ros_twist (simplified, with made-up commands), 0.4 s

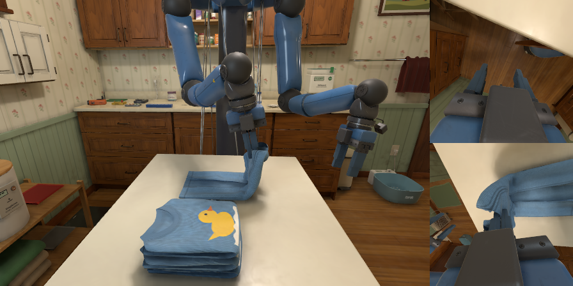R 497 78 952, 0 22 -97, 2 -97 -22, 5. L 428 357 883, 9 -17 -98, -98 -20 -5, 60. Base. Camera 1073 35 1180, -94 -10 -33, -10 99 -1

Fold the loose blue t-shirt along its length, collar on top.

right_twist: {linear: {x: 0.002, y: -0.059, z: 0.011}, angular: {x: 0.28, y: 0.01, z: 0.00}}
right_gripper: {position: 0.000}
left_twist: {linear: {x: 0.000, y: 0.000, z: 0.000}, angular: {x: 0.00, y: 0.00, z: 0.00}}
left_gripper: {position: 0.060}
cmd_vel: {linear: {x: 0.000, y: 0.000}, angular: {z: 0.000}}
